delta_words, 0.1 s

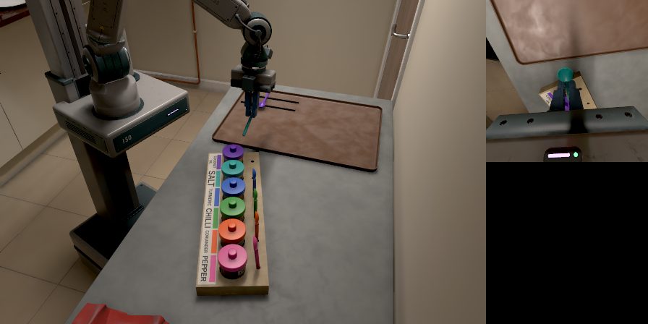R 19 543 886, -5 99 -11, 93 0 -36, 6. Base. Camera 679, 0 63 77, 100 1 0

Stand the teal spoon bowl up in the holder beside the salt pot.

R left 2 up 10 near 31 tipaway 12 cw 16 tipright 7 close 6 B500500500
